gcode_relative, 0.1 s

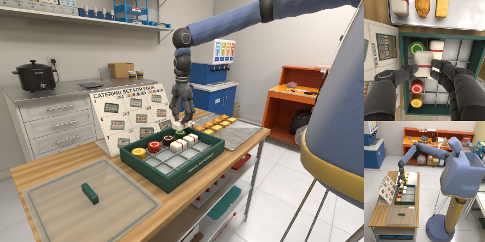R 730 -198 144, 1 0 -100, -100 -5 -1, 28, tips 0 -26 177, 15 25 179, -15 25 179. Base. Camera 132 407 471, 65 -66 -37, -71 -71 3

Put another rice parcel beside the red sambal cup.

G91 G1 X-9.2 Y22.9 Z-0.1 A0.0 B0.0 C0.0 S12.9
